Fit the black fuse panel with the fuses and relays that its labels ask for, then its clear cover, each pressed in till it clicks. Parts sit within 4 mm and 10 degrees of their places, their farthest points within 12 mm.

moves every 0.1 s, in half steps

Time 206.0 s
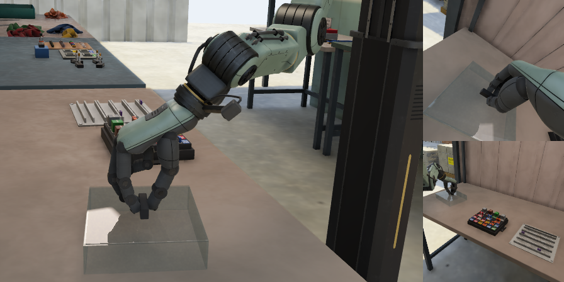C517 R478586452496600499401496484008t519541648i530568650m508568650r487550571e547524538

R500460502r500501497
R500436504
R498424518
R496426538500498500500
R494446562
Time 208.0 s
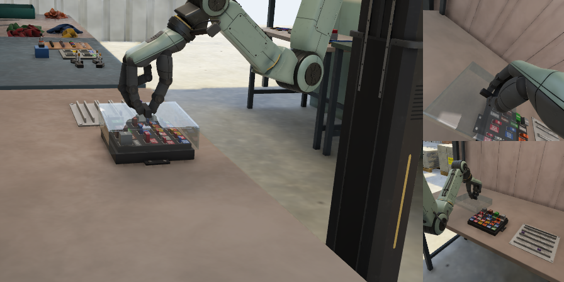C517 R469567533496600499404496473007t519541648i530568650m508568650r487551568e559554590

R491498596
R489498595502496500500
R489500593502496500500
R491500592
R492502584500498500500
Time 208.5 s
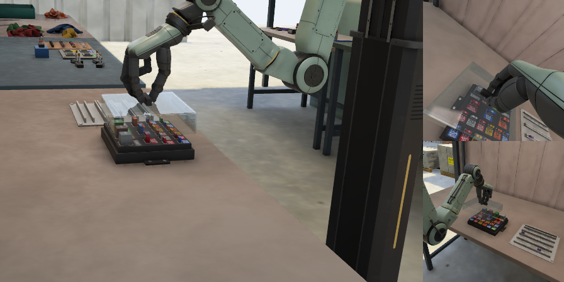C517 R466567559496600498405496469007t519541648i530568650m508568650r487551568e564556600

R493506572500496500500
R493508552
R495512528
R499514510
hold
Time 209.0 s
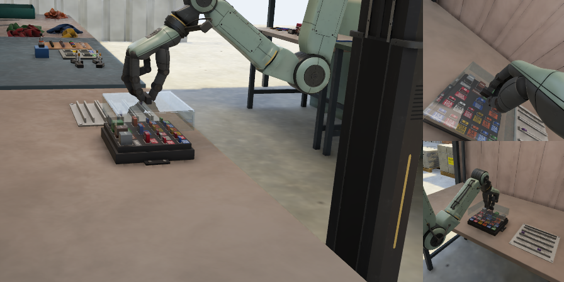C517 R465570571496600498406496467007t519541648i530568650m508568650r487551568e567557603

R502500500502500500500
hold
hold
R500502500500500502500
R502508500500500504500
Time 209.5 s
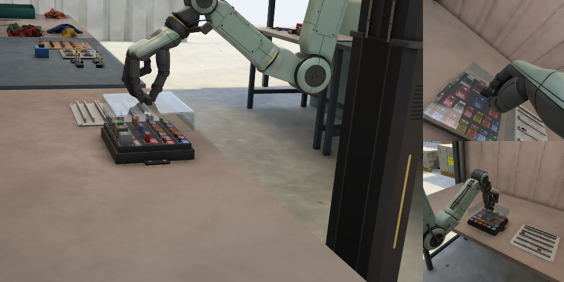C517 R465570571496600499406496467007t519541648i530568650m508568650r487551568e567557603

R502514500500500504500
R502518500
R500518500
R500516500
R500514500
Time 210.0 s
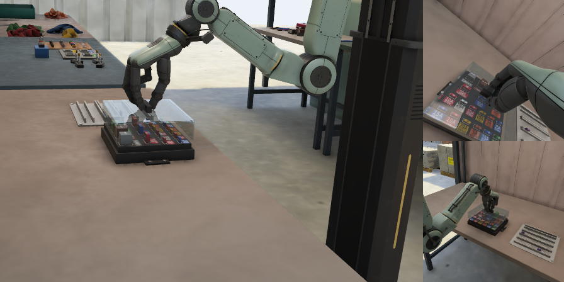C517 R465575571494600499406494467007t519541648i530568650m508568650r487551568e571557604

R500514500
R500514500
R500514502
hold
R502502500
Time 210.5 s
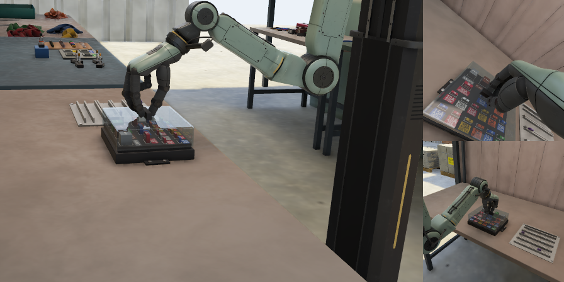C517 R465579571494600499406494467008t519541648i530568650m508568650r487551568e572558604

hold
hold
R500504500t504527490i498486495m499487493r500501500
R500510500t504528489i497485494m499486493
R502514500t504529489i497485494
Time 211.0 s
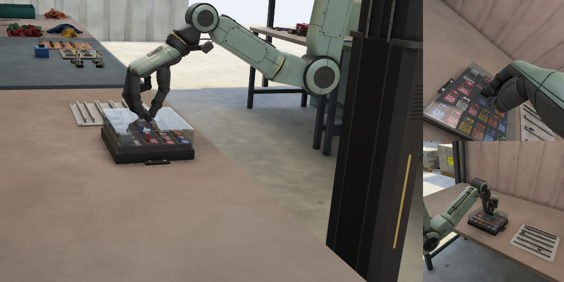C517 R465580571494600498406494467007t520541648i531567650m508568650r487551568e573558605

R504518502
R504524502
R506530503
R506534503
R506538503
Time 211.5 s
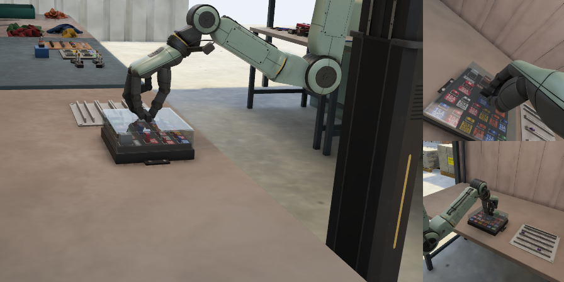C517 R466581571493600498406493467007t520543648i531569650m508569650r487552568e574558605

hold
hold
R502528502t501514496i498491497m500492497
R502518502t500499500i500499500m500499500
R500508500i500501500m500501500
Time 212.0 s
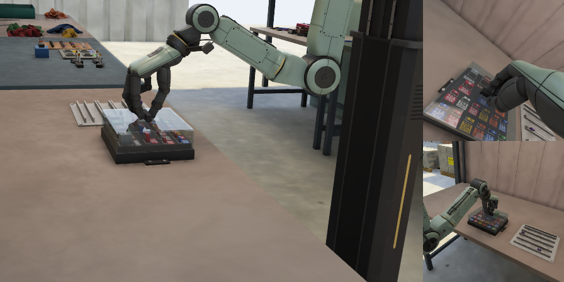C517 R465581571494600498406494467009t520541648i531569651m508569650r487552568e573558605

R500500500t500499500
R500496500i500501500m500501500
R500492500t500500499i500501500m500501500
R500484500t500496500i500505500m500505500r500500501
R500472502t500491500i500510499m500509499r500498505
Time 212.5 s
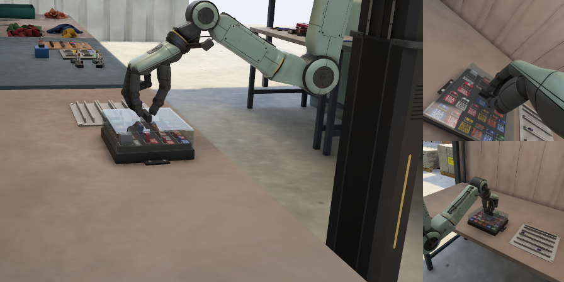C517 R465578571494600499406494467016t520538648i531573651m508573650r487552568e572558604

R506454503t500488500i500512499m500511499r500497508
R512438503t500488501i500512500m500511500r500497508
R518436506t500489500i500511500m500511500r500499506
R520444506t500489500i500510500m500511500r500500504
R516460505t500489500i500511500m500511500r500500503
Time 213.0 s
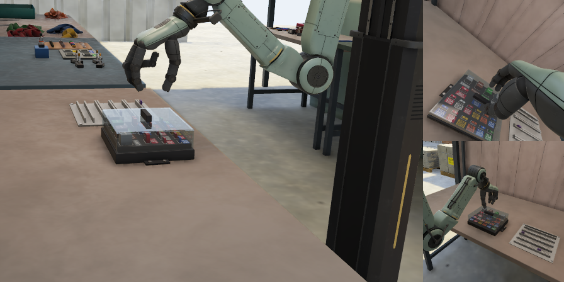C517 R469563572493600498406493467051t520521648i531591650m508591650r487548578e568557604

R510474503t500490500i500510500m500510500
R504488500t500494500
Rt500498500i500503500
hold
hold
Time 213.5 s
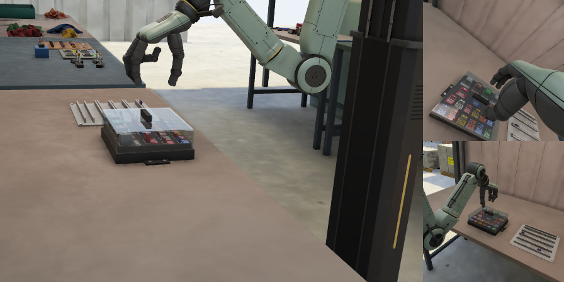C517 R470560572494600499406494467066t519513648i531599650m508599650r487548580e567557603

hold
hold
hold
hold
hold
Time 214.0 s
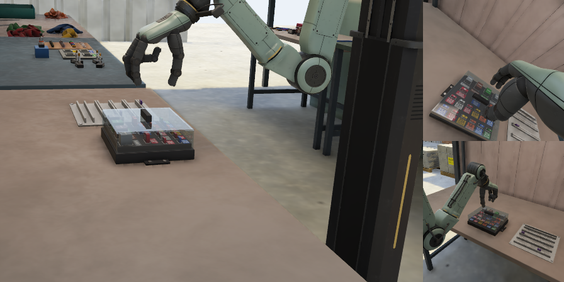C517 R470560572494600499406494467066t519514648i531599650m508599650r487548580e567557603

done
